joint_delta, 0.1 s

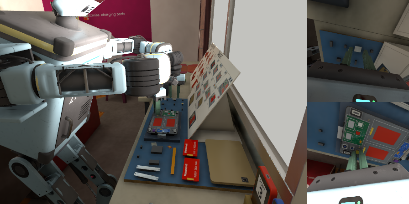R joints 113 -10 -99 88 -90 81 -112, 368 137 60, 0 0 -100, 50 -87 0, 9. L joints 105 71 -92 113 -97 82 -49, 434 375 43, 0 0 -100, 100 -3 0, 31. Torso joints 437. Base. Camera 491 -656 460, -16 90 -40, 99 15 -4

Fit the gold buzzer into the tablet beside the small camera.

R497499497499498498502491 B500500500
